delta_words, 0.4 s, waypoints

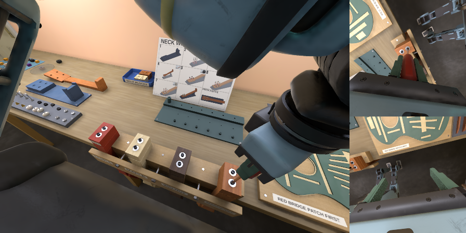R 404 145 -38, 0 100 0, 94 0 -34, 110. L 140 236 86, -1 100 0, -88 -1 -47, 26. Base. Head 20 48. Camera 448, 0 74 67, 100 0 0

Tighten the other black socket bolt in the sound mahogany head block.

R right 0 L down 1 cw 17 close 26 B500500500 E500500
